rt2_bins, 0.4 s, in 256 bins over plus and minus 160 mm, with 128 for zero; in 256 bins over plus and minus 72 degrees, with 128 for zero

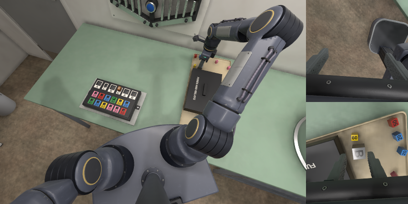R 498 -453 61, -1 1 -100, 74 -67 -1, 41. L 172 459 357, 0 0 -100, 10 -99 0, 110. Base. Head -15 66. Camera 29 -16 744, 39 -10 -91, -26 -97 0

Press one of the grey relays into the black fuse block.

0 128 126 127 128 128 128 161 128 128 128 128 128 128 0 128 128 128 128 128
